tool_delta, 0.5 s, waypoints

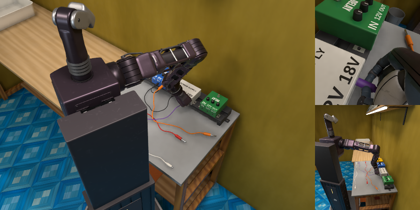R 157 1083 1025, 10 89 45, 72 24 -65, 0, tips 14 30 90, 15 48 92, 5 38 53, -9 36 47, -18 35 43. Base. Camera 1136, 0 73 68, 100 0 0

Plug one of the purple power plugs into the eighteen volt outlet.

R498501499500500500499t505521485i506477481m500500501r500500500l500500500 B500500500
